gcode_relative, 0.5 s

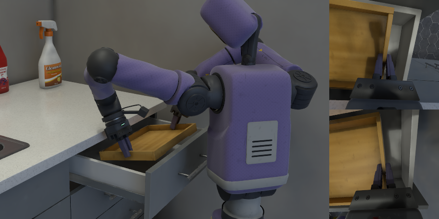R 373 93 866, 20 21 -96, 71 -71 0, 8. L 176 302 864, -33 -32 -89, -71 71 0, 8. Camera -925 551 1355, 91 -29 -30, -29 -95 4

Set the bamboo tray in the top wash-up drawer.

T1 G91 G1 X7.0 Y5.7 Z-51.6 A8.0 B-8.4 C0.1 S0.0
T2 G91 G1 X4.2 Y4.1 Z-51.1 A7.9 B-8.0 C0.3 S0.0
